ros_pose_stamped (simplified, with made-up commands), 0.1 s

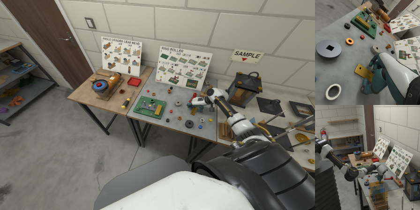R 409 -470 10, 0 0 -100, 75 66 0, 27, tips 16 18 106, 16 76 107, 6 44 74, -10 40 66, -21 39 59. Base. Head -22 52. Camera 60 -34 701, 57 -23 -79, -38 -93 0
pose: {position: {x: 0.4088, y: -0.4699, z: 0.0097}, orientation: {x: -0.413, y: -0.911, z: 0.000, w: 0.000}}
gripper: {position: 0.0269}
thumb: {thumb_x: 0.0161, thumb_y: 0.0179, thumb_z: 0.1063}
index: {index_x: 0.0162, index_y: 0.0757, index_z: 0.1075}
middle: {middle_x: 0.0063, middle_y: 0.0438, middle_z: 0.0743}
ring: {ring_x: -0.0098, ring_y: 0.0404, ring_z: 0.0659}
little: {little_x: -0.0214, little_y: 0.0394, little_z: 0.0594}
base: {forward: 0.0000, left: 0.0000, turn_left: 0.000}
head: {pan: -0.385, tilt: 0.908}

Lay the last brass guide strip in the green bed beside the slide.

pose: {position: {x: 0.4082, y: -0.4707, z: 0.0080}, orientation: {x: -0.414, y: -0.910, z: 0.000, w: 0.000}}
gripper: {position: 0.0224}
thumb: {thumb_x: 0.0171, thumb_y: 0.0219, thumb_z: 0.1063}
index: {index_x: 0.0172, index_y: 0.0707, index_z: 0.1075}
middle: {middle_x: 0.0063, middle_y: 0.0438, middle_z: 0.0744}
ring: {ring_x: -0.0098, ring_y: 0.0404, ring_z: 0.0657}
little: {little_x: -0.0212, little_y: 0.0394, little_z: 0.0595}
base: {forward: 0.0000, left: -0.0001, turn_left: 0.000}
